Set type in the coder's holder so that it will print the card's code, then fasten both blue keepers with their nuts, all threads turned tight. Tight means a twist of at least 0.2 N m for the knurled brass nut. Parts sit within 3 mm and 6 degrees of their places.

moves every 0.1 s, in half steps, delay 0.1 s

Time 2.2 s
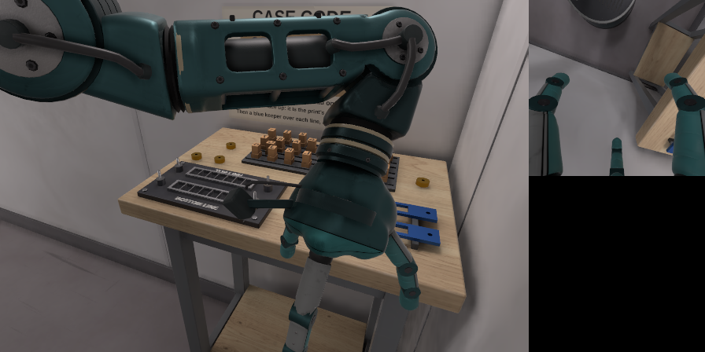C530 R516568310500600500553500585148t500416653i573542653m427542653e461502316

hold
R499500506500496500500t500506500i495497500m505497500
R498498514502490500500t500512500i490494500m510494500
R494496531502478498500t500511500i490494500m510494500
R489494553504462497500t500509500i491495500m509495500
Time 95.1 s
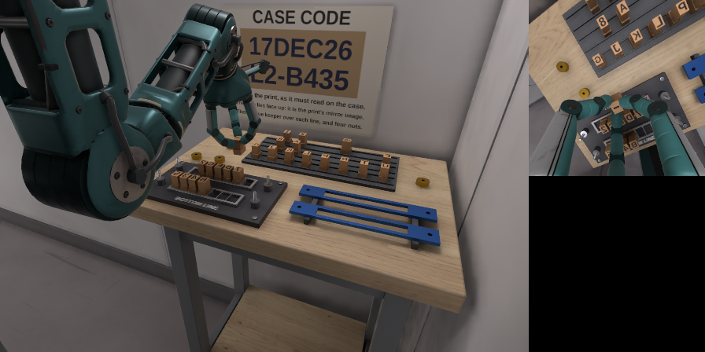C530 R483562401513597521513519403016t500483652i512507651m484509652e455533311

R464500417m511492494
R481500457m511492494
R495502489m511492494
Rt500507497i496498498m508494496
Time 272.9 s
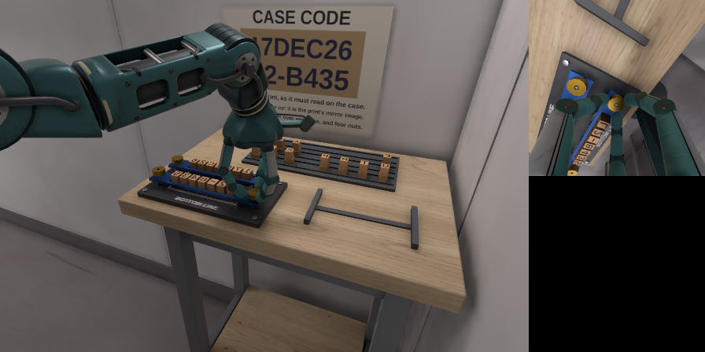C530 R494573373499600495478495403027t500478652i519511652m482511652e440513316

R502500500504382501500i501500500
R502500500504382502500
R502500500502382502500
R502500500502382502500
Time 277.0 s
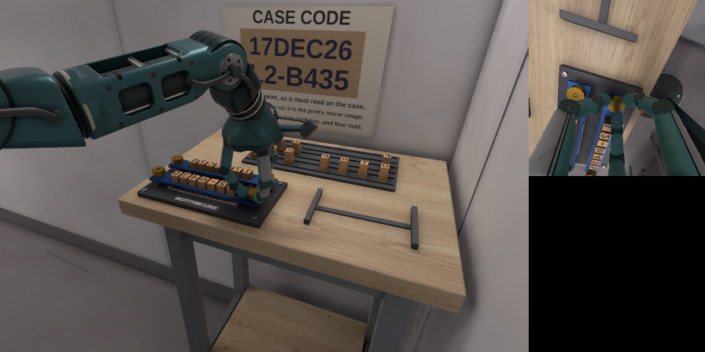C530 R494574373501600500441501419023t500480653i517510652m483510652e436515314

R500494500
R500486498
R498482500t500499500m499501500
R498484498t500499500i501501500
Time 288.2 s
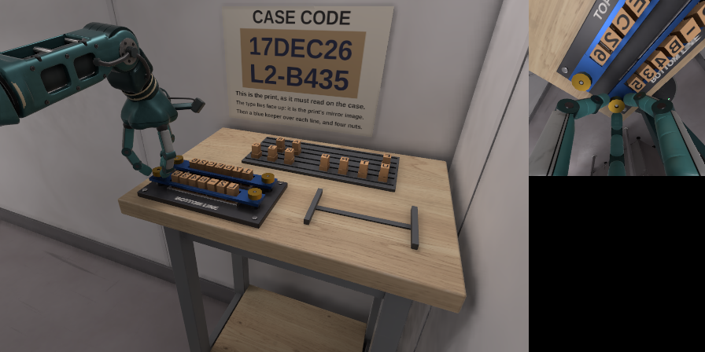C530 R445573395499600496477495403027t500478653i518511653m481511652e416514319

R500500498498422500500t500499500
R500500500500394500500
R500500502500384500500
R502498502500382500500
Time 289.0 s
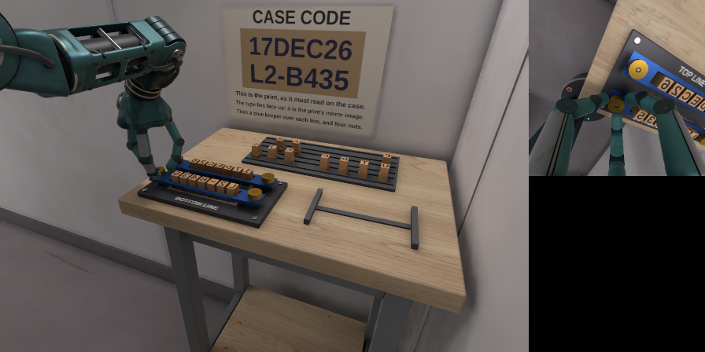C530 R445573395506600499597494477029t500477653i520511653m481511653e428504334

R500498500500382500500
R500498498498380500500
R500498500498380500500
R500498500498380500500
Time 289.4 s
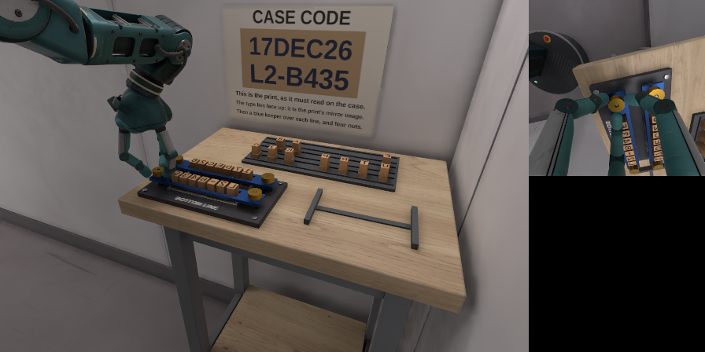C530 R445573395504600504579494560029t500477653i520511653m481511653e430493346

R500500500498382500500
R500500500500382500500
R500498500500380498500
R500500498500380498500
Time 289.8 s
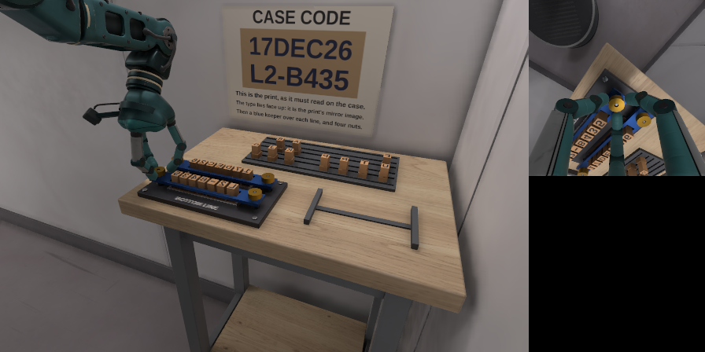C530 R445573395499600506505494600029t500477653i520511653m481511653e426491351

R500500500500380498500
R500500502500382498500
R500500502502382498500
R500502500502380498500
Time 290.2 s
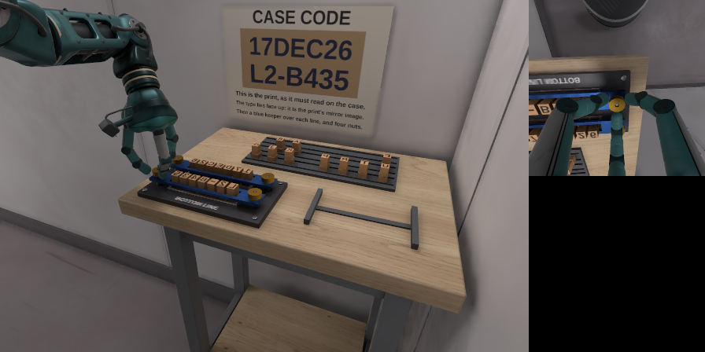C530 R445573395495600504426494567029t500477653i520511653m481511653e418501342

R500502498500380498500
R500500500500380498500
R500500500502382500500
R500500500502382500500
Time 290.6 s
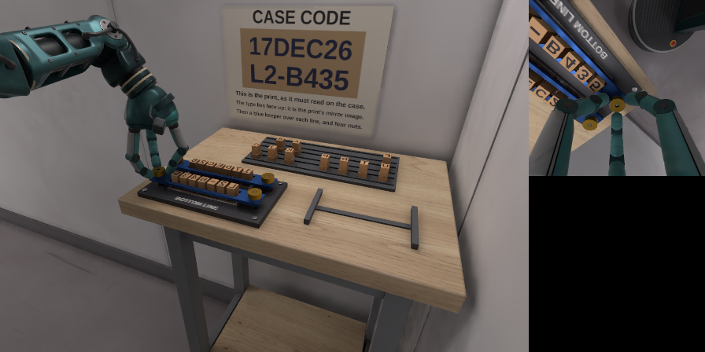C530 R445573395494600499401494486029t500477653i520511653m481511653e414510329

R500500500502380500500t500501500i498499500m501500500
R500500500502390498500t500506500i494497500m504497500
R500500500502406500500
R500500500502436500500t500506500i495497499m505497500
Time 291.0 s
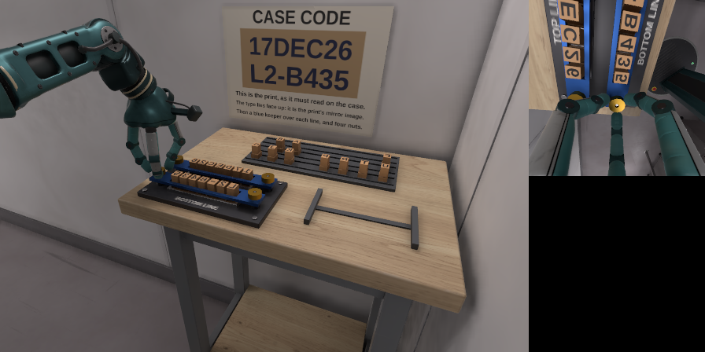C530 R445573395497600495441495419023t500480653i517510653m483510653e415514321

R500500500502470500500t500502499m503498499
Rt500505497i492495495m507496496
Rt500508495i488493493m511494493
R500502498500528500500t500509495i487493493m512493493
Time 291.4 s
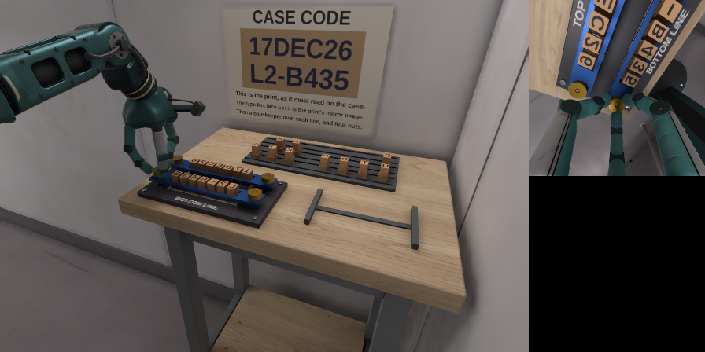C530 R445573395498600496452495412020t500482652i516509653m484509652e415514320

R500500498500572500500m511494494
R500500498500602502500t500508497
R500500498498614500500m510494495
R500500498498618500500
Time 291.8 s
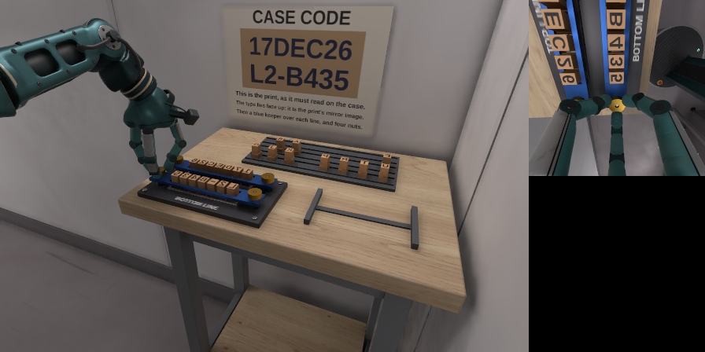C530 R445573395494600498409494459020t500482652i515509652m484509652e414512325

R500500498500620500500
R500500500500620500500
R500500500498620500500
R500500500498620500500
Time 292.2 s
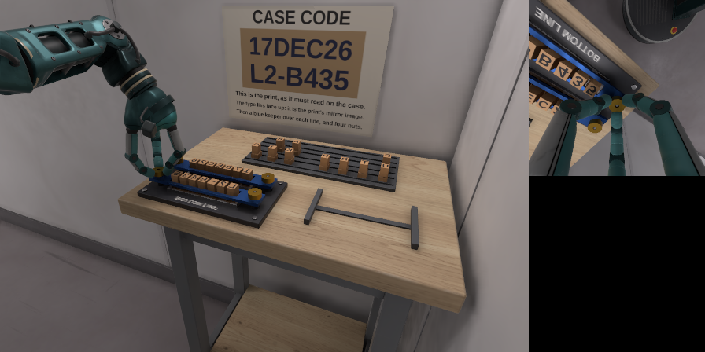C530 R445573395495600503411494545020t500482652i516509653m484509652e416505337

R500500500500620500500
R500498500500618502500
R500498500500618502500
R500500502500620502500
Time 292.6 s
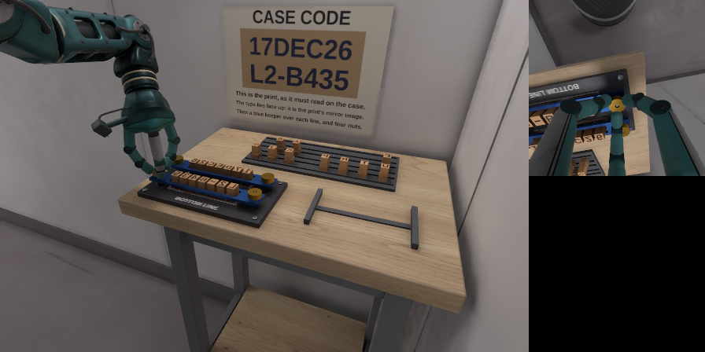C530 R445573395499600506477494597020t500482652i516509653m484509652e423494348

R500500502500620502500
R500498502500620502500
R502500502500620500500
R502500502500620500500
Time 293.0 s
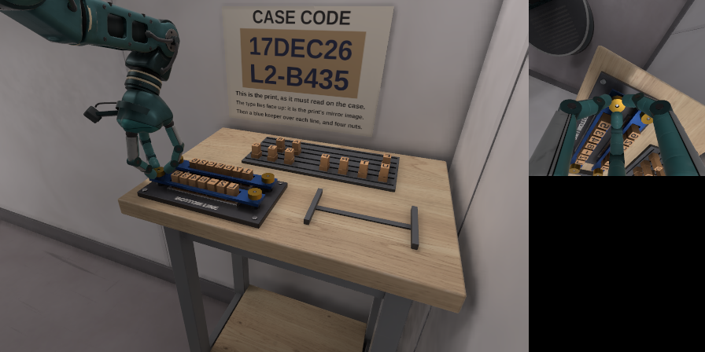C530 R445573395504600504560495580020t500482652i516509653m484509652e430490350

R502500502502620500500
R502500502502620500500
R502500500502620500500
R502500500502618500500
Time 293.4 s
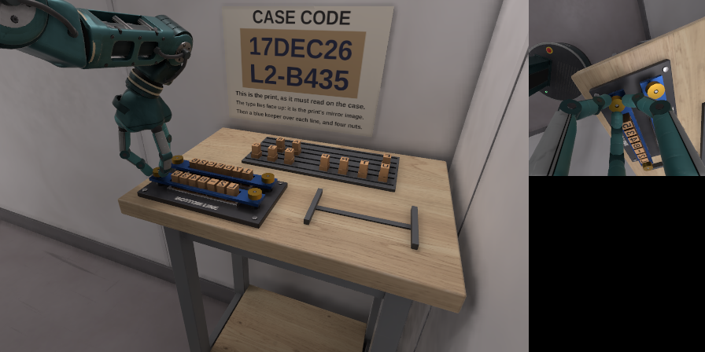C530 R445573395505600500600495504020t500482652i516509653m484509652e429500338

R502500500502620500500
R504500501502620500500
R502500500502620498500
R502500500500620498500
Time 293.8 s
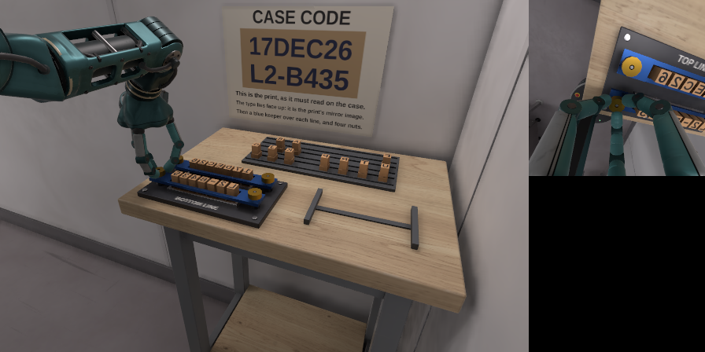C530 R445573395503600496567495426020t500482652i515509652m484509652e424510326

R502500498500620500500
R502500498500612500500t500505498i494496497m506497498
R502500498500598498500t500501500i499500500m501500500
R500500500502572498500t500499500i501500500m499500500
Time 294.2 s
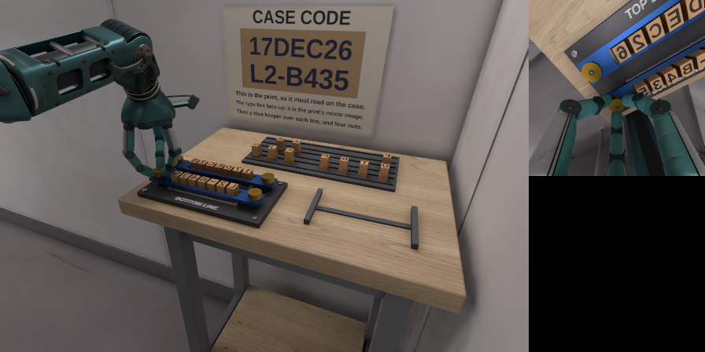C530 R445573395499600494492494400021t500481653i516509653m483510653e418514320

R500500500502536498500t500498500i501501500m499501500
Rt500498499i502501499m499501499
Rt500497499i502501499m498501499
Rt500498500i502501500
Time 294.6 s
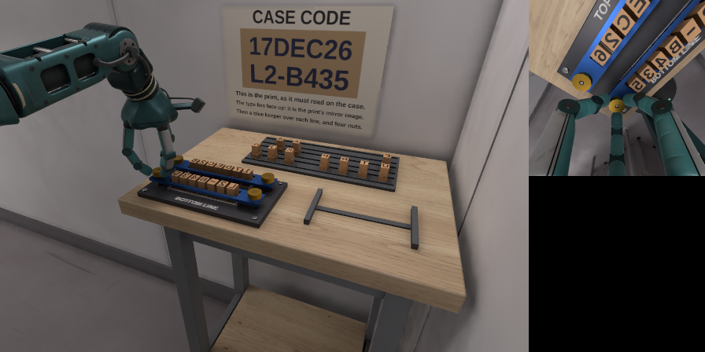C530 R445573395499600496476496403026t500479652i518510652m481511652e416514319

hold
Ri502501500
R498500498
Rm500500501
hold
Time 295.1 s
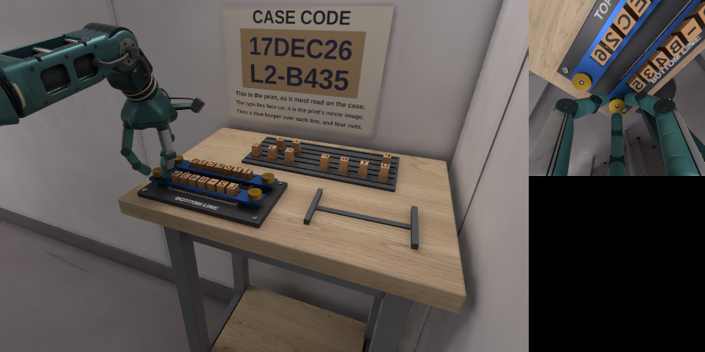C530 R445573395499600496476496403029t500477653i520511652m480511652e416514319

hold
R500500498498456500500
R500500498498410500500
R500500500500390500500
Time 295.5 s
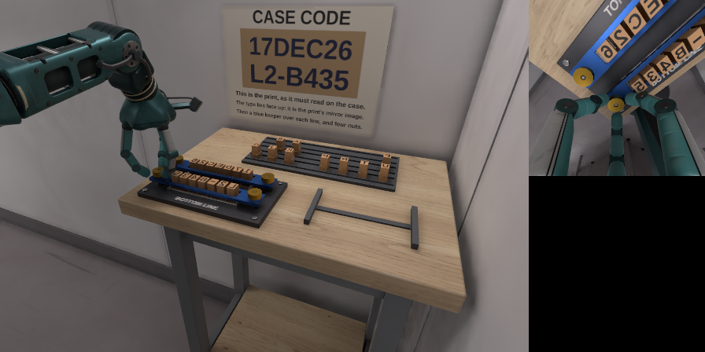C530 R445573394501600494507494400029t500477653i520512652m480511653e418514320

R500500502502384502500
R502500502500380502500
R502500502500380500500
R500500500500380500500
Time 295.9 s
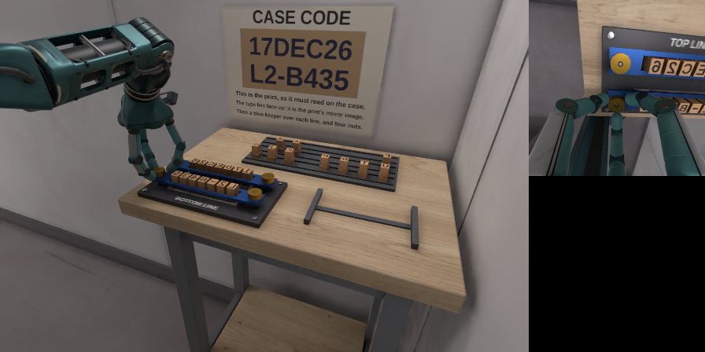C530 R445574395505600497581494441029t500477653i520512652m480511653e425508328

R500498500500380502500
R502498500500380502500
R500498500500382500500
R500500498498382500500
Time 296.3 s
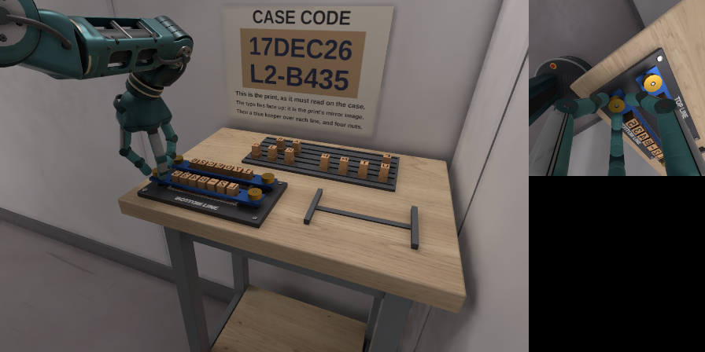C530 R445574395505600502597494524029t500477653i520512652m480511653e430499340

R500498500498380500500
R500498500500380500500
R500498500500382498500
R500500500500382498500
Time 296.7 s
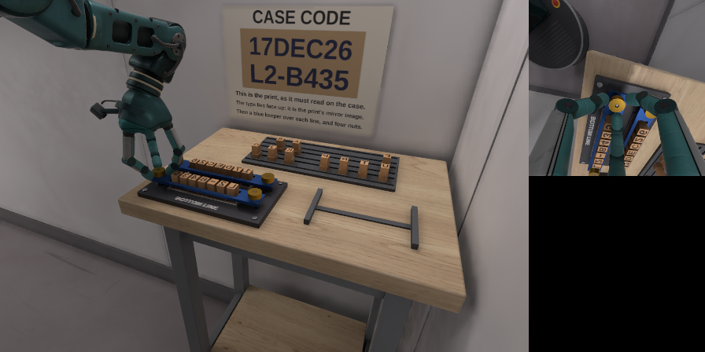C530 R445573395502600506543494590029t500477653i520512652m480511653e429490350

R500500500500380498500
R500500500500380498500
R500500500500380498500
R500500500500380498500
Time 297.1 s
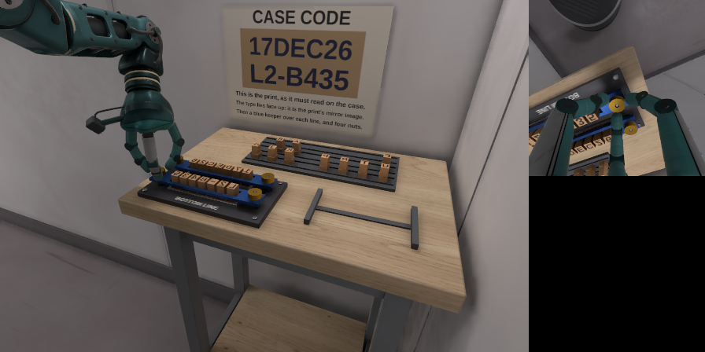C530 R445573395497600505458494591029t500477653i520512652m480511653e421496347

R500500500500380498500
R500500500500380498500
R498502500502380498500
R498502500502380498500
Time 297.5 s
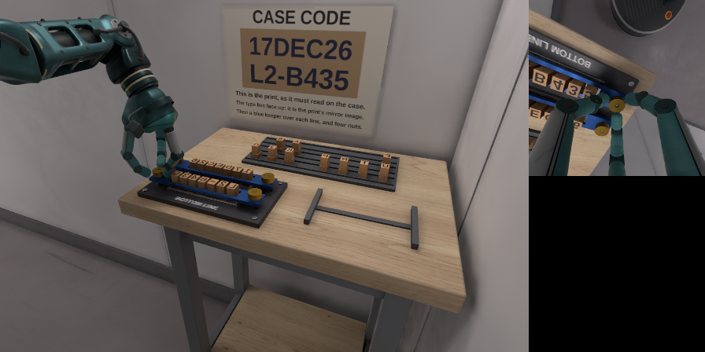C530 R445573395494600501403494525029t500477653i520512652m480511653e415507335

R500500500502380498500
R500500500502380500500
R500500500502382500500t500502500i499499500m502499500
R500500500502394500500t500505500i496498500m505497500
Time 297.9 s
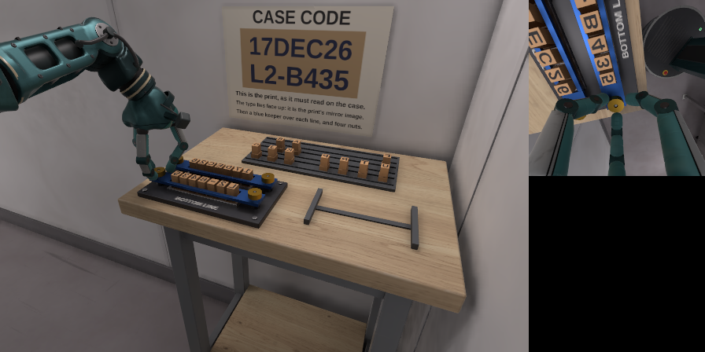C530 R445573395495600496419494441029t500478653i520512652m481511653e414513323

R500500500502410500500t500505500
R502500500502444500500t500501500i496498500m505497500
R500500500502478500500i496498500m501500499
Rt500504498i497498498m505497497
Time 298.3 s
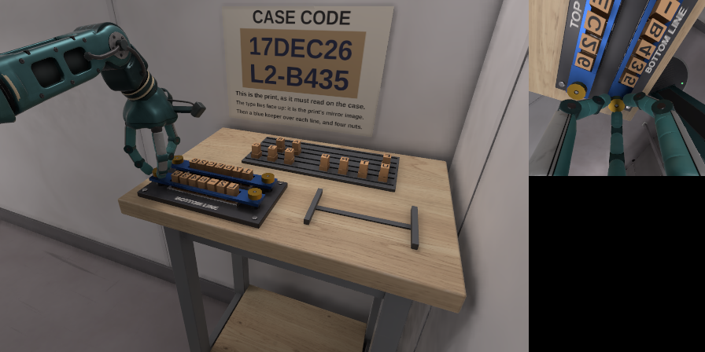C530 R445573395497600496452495413023t500480653i517510653m483510654e415514320

R500502500500502500500t500508497i493496496m509495495
R500502500500536500500i493496496
R500500498498578500500
R500500498498606500500
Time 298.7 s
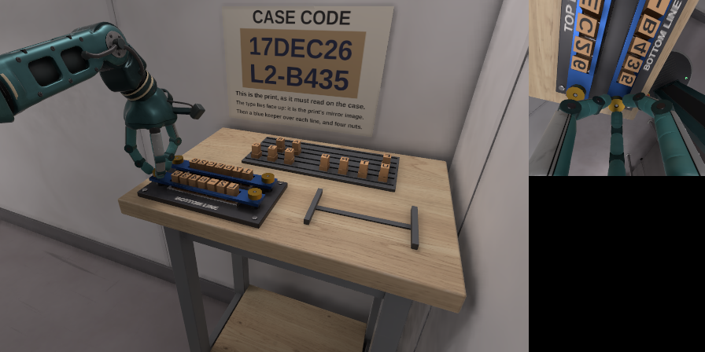C530 R445573395496600496430495429021t500481653i516509652m484509652e414514321

R500500500500614500500t500508497i493496497m510494496
R500500498500618500500t500509496i492495496m511493495
R500500498500620500500t500510496i490494495m512493494
R500500500500620500500
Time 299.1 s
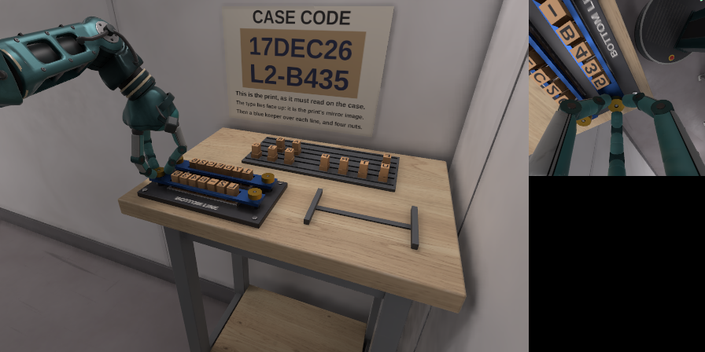C530 R445573395494600501400494507020t500482652i516509652m484509653e415509331

R500500500498620500500
R500500500498620500500t500509496
R500500500500618502500
R500500500500618502500
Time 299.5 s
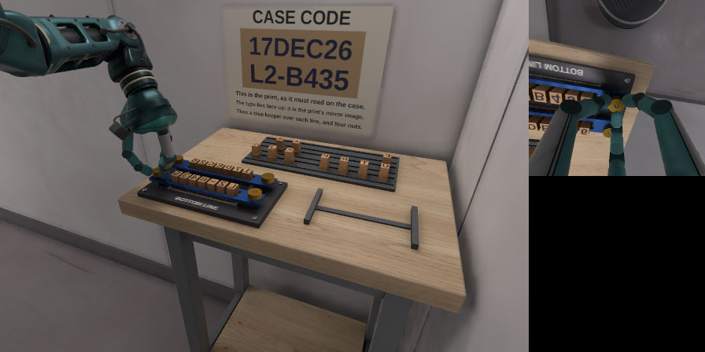C530 R445574395497600505442494581020t500482652i516509652m484509653e419499344

R500500500500620502500
R500500498498620500500
R500500498498618502500
R500500500500620502500
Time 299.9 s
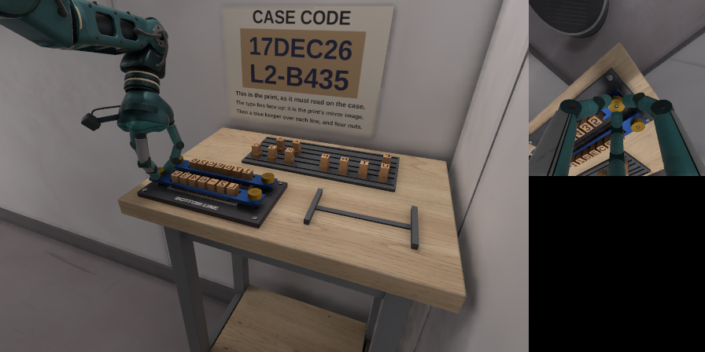C530 R445574395502600505525494597020t500482652i516509652m484509653e427489352

R500500500500620500500
R500500498502618500500
R500500498502620500500
R500500500500620502500
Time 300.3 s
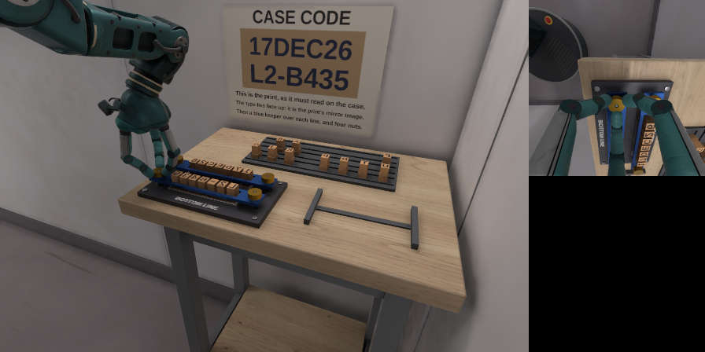C530 R445574395506600503591494542020t500482652i516509652m485509652e430496344

R500500500500618502500
R500500500502620500500
R500500498502620498500
R500500498502620500500
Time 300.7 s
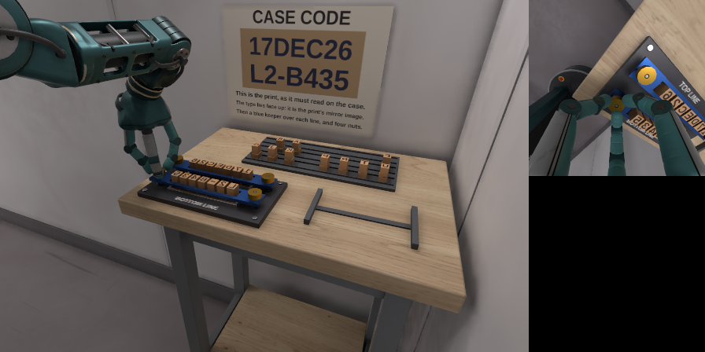C530 R445574395505600497590494457020t500482652i516509652m485509652e427506331

R500500500502620500500
R500502500500620498500
R500500498500620498500i491495495m510493494
R500500498502612498500t500504498i496497498m505497497
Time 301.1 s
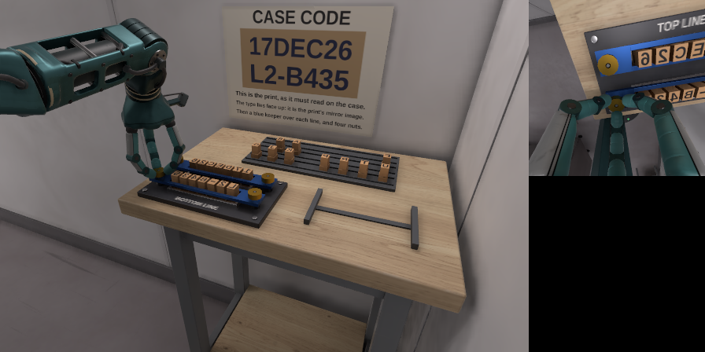C530 R445574395500600494525494403020t500481652i516509652m485509652e420513322

R500500500502596498500t500501500i500500501m499500500
R500500500501564496500t500499500i501501500
R502500500501528496500t500499500i501501500m498501500
Rt500498499i502501499m498501500
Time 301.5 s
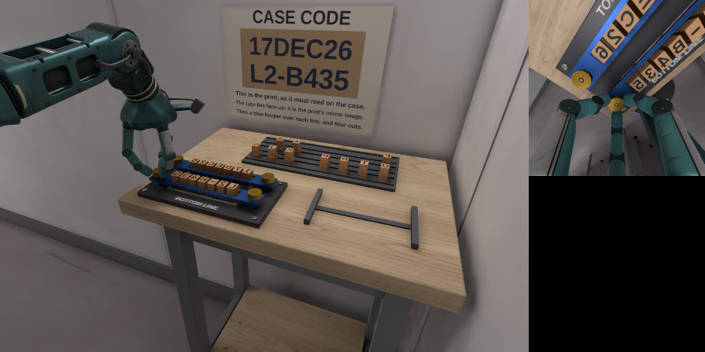C530 R444573395498600495477495403023t500479653i517510652m484509652e416514319

Rt500498500m497501500
Rt500498500
Rt500499500
Rm499501500
R502500500i500500501
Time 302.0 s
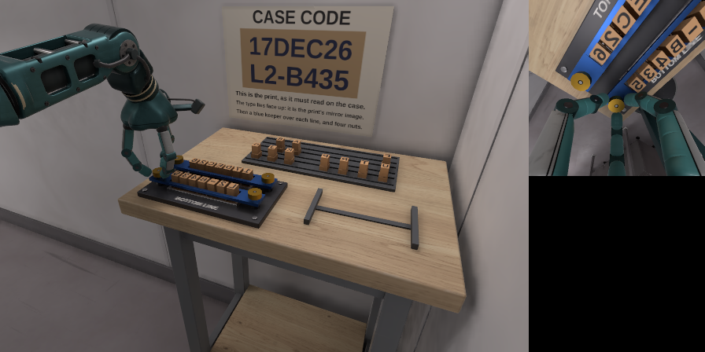C530 R445574395499600496477495403028t500477652i519511652m481511652e416514319

Ri501500501
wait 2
R500496500500456500500
R498494498502412500500
R500496500504392501500
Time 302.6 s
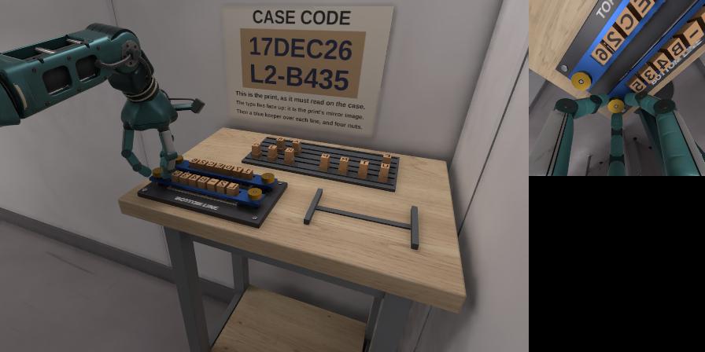C530 R445573395500600495498495400029t500477652i520511653m480511652e418514320

R502500500504388501500
R502500502502386502500
R502500502502386502500
R502500502502386502500
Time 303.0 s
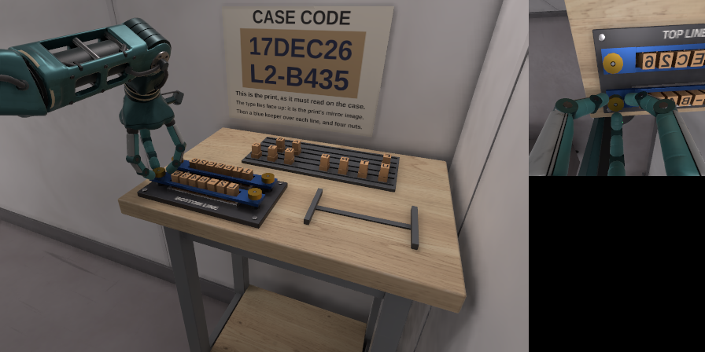C530 R445573395502600498571497430029t500477652i520511653m480511652e425509327

R500500500501386504500
R500502500499386504500
R500504500499392504500t500502500i498499500m502499500
R500502500500428502500t500505500i496497500m504498500
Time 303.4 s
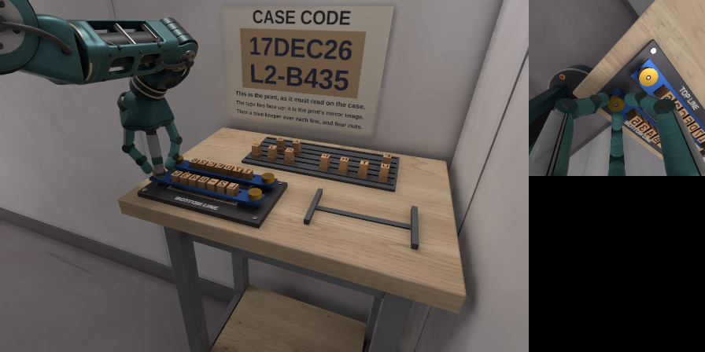C530 R445574395501600501600499506029t500477652i520511653m480511652e432497341

R500500500
R500500500498496500500t500499500i495497500m504497500
Rt500503499i497498499m503498499
Rt500509496i490494495m510494495
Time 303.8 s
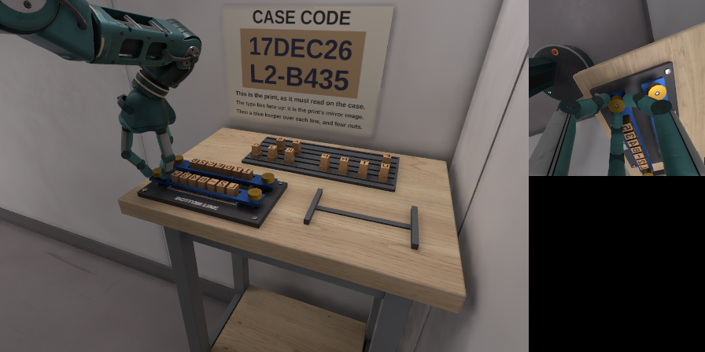C530 R445574395500600500596500528023t500479653i517510653m483510653e433494345

R500502500500506500500t500515493i484491490m515491490
R502502500500544500500t500512495i487492492m512493493
R502500500500588498500m512493493
R502498498500612498500t500512495i487492493m513492493
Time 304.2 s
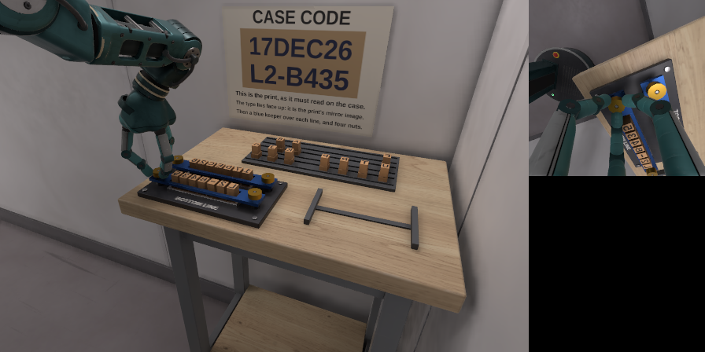C530 R445574395500600500600500507020t500481652i515509652m485509652e431500338

R502500498502618500500t500514494i485491491m515491491
R502500498502618500500t500515493i483490490m517490490
R502500498502618500500i482489489
R500500498500618500500i483490490
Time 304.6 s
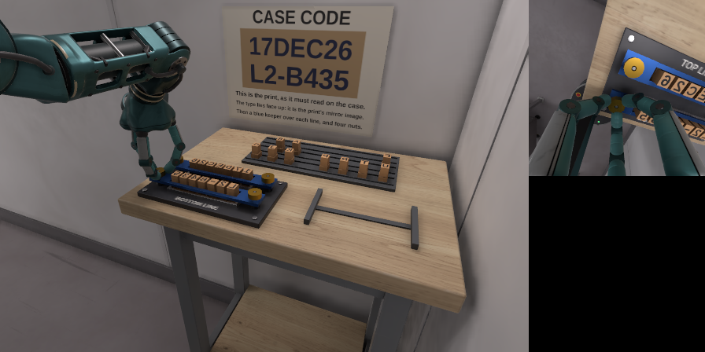C530 R445574395500600500571500429019t500481652i515509652m485509652e424511324

R500498498500612500500i483490490m518489490
R498498500502574498500
R500498502504532499500
R502498502502508498500i484490490m516490490
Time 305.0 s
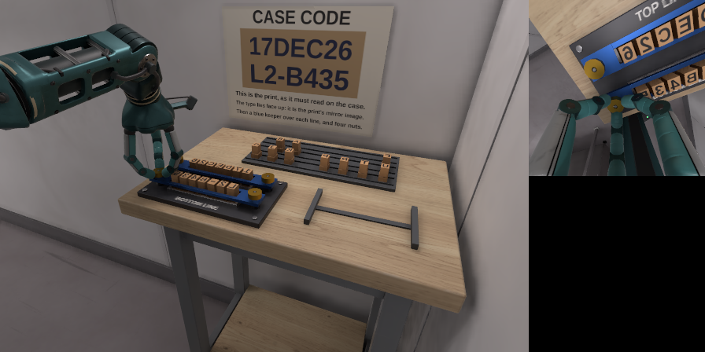C530 R445574394500600500515500401019t500481652i514508652m485508652e418514318

hold
R501498504500504498500
R502498502500536500500
R502498502500568500500i485490491m516489491
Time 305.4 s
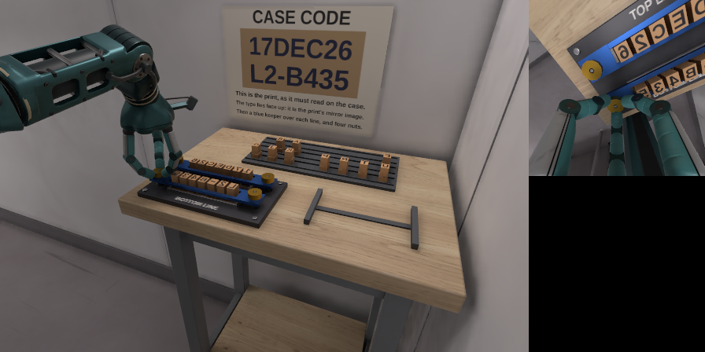C530 R445574394500600500510500401019t500481652i514508651m485509652e417515317

R501498504500558498500i485490491m516489490
Rt500516492i486490491m516489490
Ri485490491m516489490
Ri485490491m516489490
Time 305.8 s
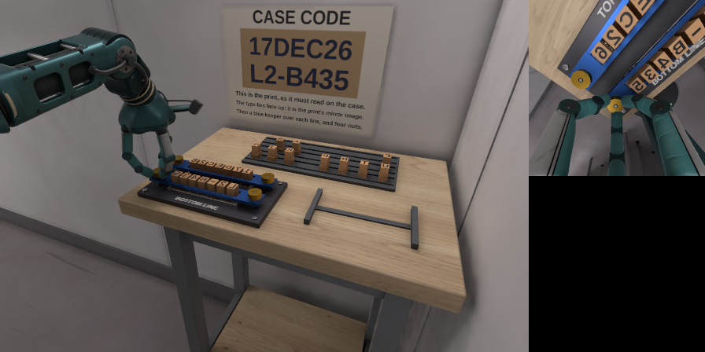C530 R445574394500600500480500402019t500481652i514508651m485509652e416515316

Rt500513494i488492493m513491492
R504498502500504500500t500505498i495497497m505496497
Rt500499500i501500500m500500501
Rt500498500m499500500
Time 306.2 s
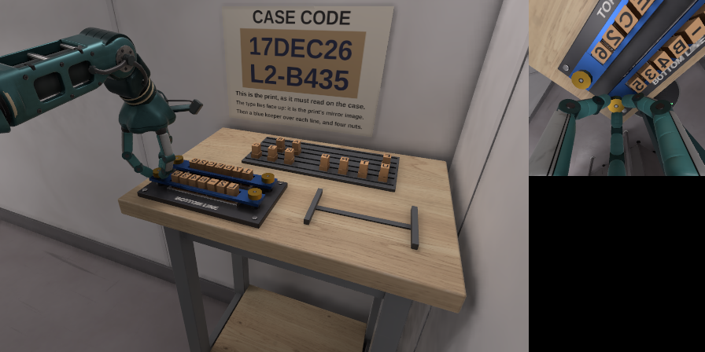C530 R445574395500600500479500402021t500481652i516509652m484509652e416515317

R502500500t500497500i501500500m499500500
Rt500497500i501501500m499500499
Rt500498500
R500492500m500500499
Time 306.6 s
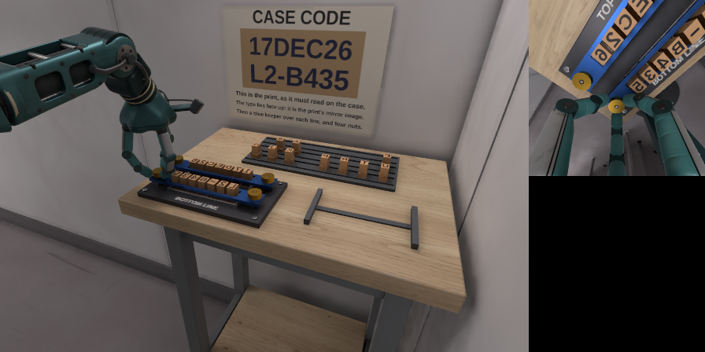C530 R445574395500600500478500402026t500477652i517510652m481511653e416515317

R500480498t500499500i502501500m500500499
R497466492t500494500i507504500m493504499
R492454481t500488500i513507500m488507500
R487442464t500484500i516509500m484509501
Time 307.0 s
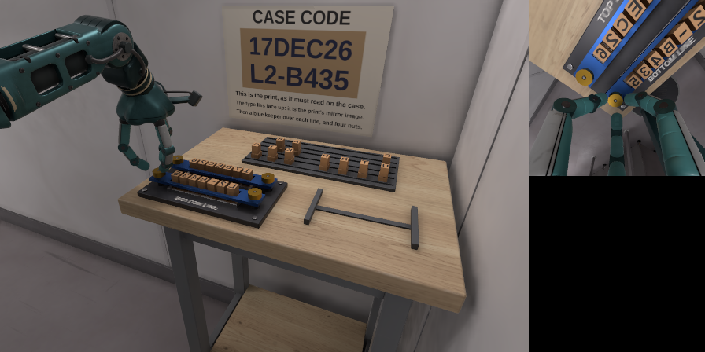C530 R444567393500600500478500402038t500471652i523513652m476514652e415516315

R479438447t500482500i517510500m483510501
R474436434t500482500i517510500m483510500
R471436430t500482500i517510500m483510500
R471436426t500482500i517510500m483510500
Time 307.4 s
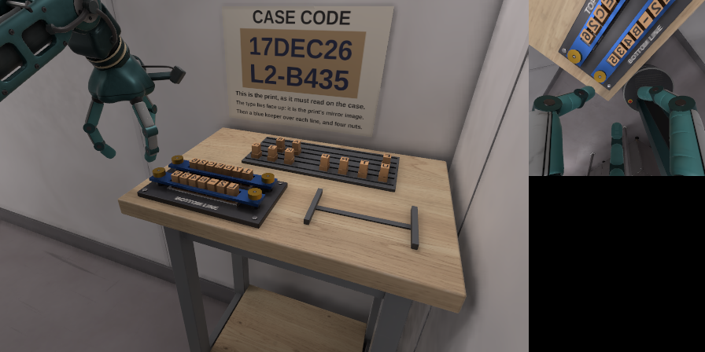C530 R439553380500600501478501402084t500449653i543525652m457525652e411519305

R471438428t500482500i517510500m484509500
R475450442t500482500i517510500m484509500
R483464457t500482500i516509500m484509500
R491482479t500486501i514508500m485509500
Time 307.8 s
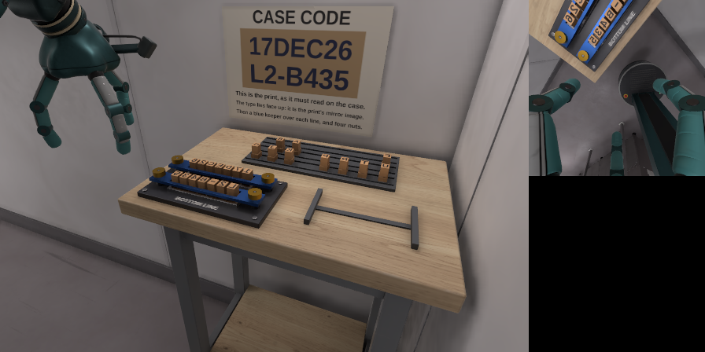C530 R435542367500600501478501402131t500426653i564537653m436537653e408520298

R497494494t500492500
Rt500494500
Rt500497499
Rt500499499
